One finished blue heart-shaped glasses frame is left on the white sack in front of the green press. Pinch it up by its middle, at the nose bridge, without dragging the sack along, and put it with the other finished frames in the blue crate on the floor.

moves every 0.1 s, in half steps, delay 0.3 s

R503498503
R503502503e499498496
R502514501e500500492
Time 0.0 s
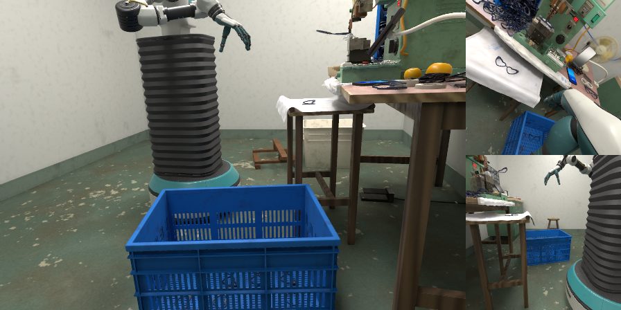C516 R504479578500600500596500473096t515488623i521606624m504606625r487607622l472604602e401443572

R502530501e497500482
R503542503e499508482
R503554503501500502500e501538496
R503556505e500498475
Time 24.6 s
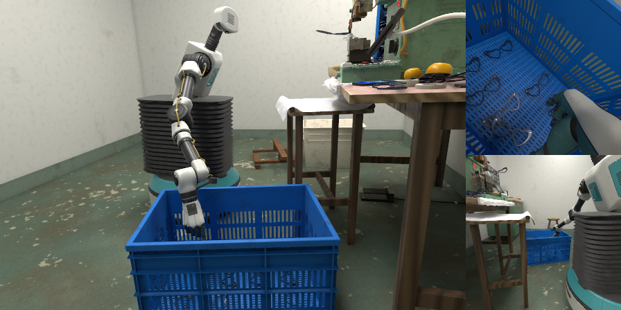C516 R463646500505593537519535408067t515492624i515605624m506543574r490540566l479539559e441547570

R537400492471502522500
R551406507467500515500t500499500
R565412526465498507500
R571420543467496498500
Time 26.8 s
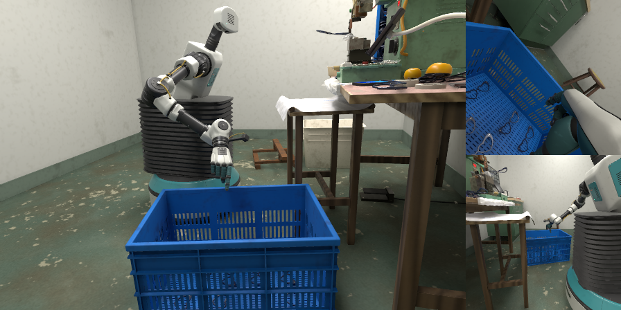C516 R488602507491599486515487402072t515488623i515605623m506543574r490540566l479539559e420518559

hold
hold
hold
hold
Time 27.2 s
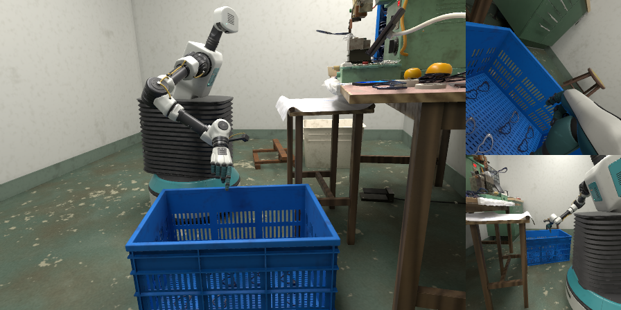C516 R488602507491599486515487402072t515488623i515605623m506543574r490540566l479539559e420518559

hold
hold
hold
hold
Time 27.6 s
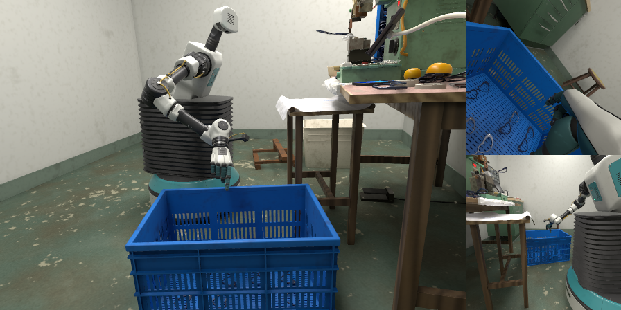C516 R488602507491599486515487402072t515488623i515605623m506543574r490540566l479539559e420518559

done
